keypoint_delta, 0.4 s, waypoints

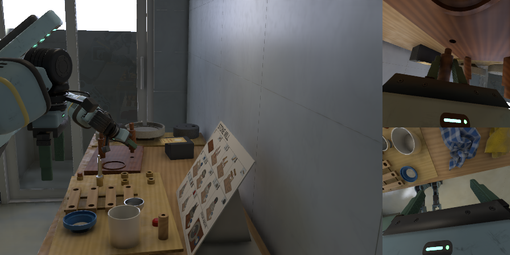R -285 280 761, -1 100 -1, 13 -1 -99, 110. L -247 478 1564, 48 63 61, -79 2 61, 28. Base. Camera 1358, 1 24 97, 100 -3 0

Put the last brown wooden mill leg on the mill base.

R500500500 L500505501522499483477500518 B500500500
